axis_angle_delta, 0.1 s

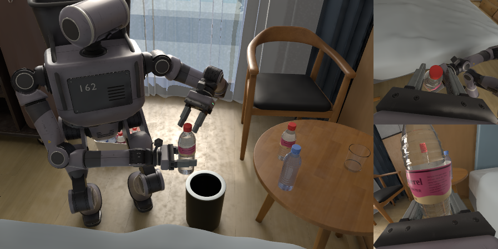R 382 280 692, 26 96 -4, 96 -26 -1, 58. L 375 261 837, 46 -62 -63, -80 -60 1, 50. Camera 1227 -74 1533, -75 29 -60, 35 94 2

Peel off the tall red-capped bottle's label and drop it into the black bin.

right position: 0.0 0.0 0.1; rotation: 0.54 0.63 -0.55 0.1; gripper: 5.2
left position: -0.9 1.2 1.5
